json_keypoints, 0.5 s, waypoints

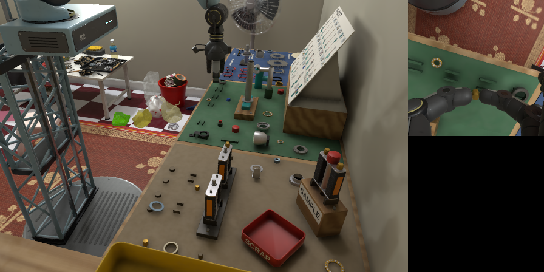R 533 392 826, 1 1 -100, -10 99 1, 9, tips 0 -18 157, 30 106 171, 0 14 159, -30 106 170. Base. Camera 634 -916 1359, -10 84 -54, 99 12 0
{"arm": {"points": [532.3, 390.8, 945.8, 534.4, 377.5, 825.7, 531.5, 406.0, 825.9], "thumb": [0.0, -17.7, 157.1], "index": [30.3, 106.2, 170.6], "middle": [0.0, 14.3, 159.4], "ring": [-30.3, 105.9, 170.2]}, "base": [0.0, 0.0, 0.000]}

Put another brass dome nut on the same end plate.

{"arm": {"points": [537.4, 207.0, 972.3, 537.4, 196.8, 852.3, 539.4, 216.7, 852.3], "thumb": [0.0, -16.0, 156.6], "index": [30.3, 105.8, 170.8], "middle": [0.0, 11.1, 157.8], "ring": [-30.3, 105.5, 170.5]}}
